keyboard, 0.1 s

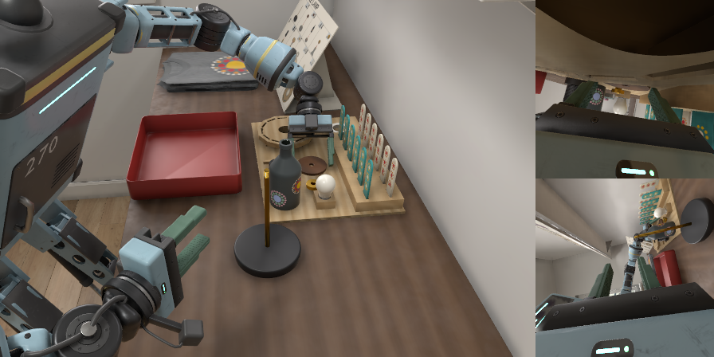R -101 441 461, 47 1 88, 0 100 -1, 44. L 110 672 949, 2 61 -79, 100 0 3, 88. Base. Camera 695, 0 61 79, 100 1 0

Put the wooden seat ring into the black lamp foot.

L> x21
